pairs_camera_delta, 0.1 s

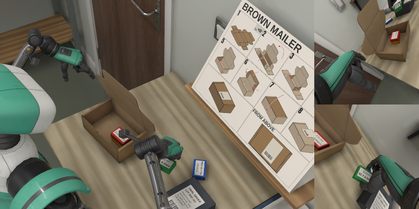R 23 184 1409, 1 69 72, 55 -61 57, 27, tips 15 16 124, 15 70 125, 7 45 62, -10 43 56, -22 42 51. L -292 -102 1634, 18 66 73, -98 7 18, 62, tips 15 5 125, 15 -99 125, 6 -44 74, -10 -40 67, -21 -40 60. Base. Camera 2083, -1 -67 -74

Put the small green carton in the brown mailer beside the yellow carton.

R: position x=-47 y=-21 z=+17 rotation rx=-2.5 ry=-5.2 rz=-1.3 grip=-15 thumb thumb_x=+1 thumb_y=+16 thumb_z=-2 index index_x=+2 index_y=-14 index_z=-3 middle middle_x=+0 middle_y=+0 middle_z=+0 ring ring_x=+0 ring_y=-1 ring_z=+0 little little_x=+1 little_y=-1 little_z=+0 | L: position x=+0 y=+0 z=+0 grip=+1 thumb thumb_x=+0 thumb_y=+0 thumb_z=+0 index index_x=+0 index_y=+0 index_z=+0 middle middle_x=+0 middle_y=+0 middle_z=+0 ring ring_x=+0 ring_y=-1 ring_z=-1 little little_x=+0 little_y=+0 little_z=+1 | base forward=+0 left=+0 turn_left=+0.0
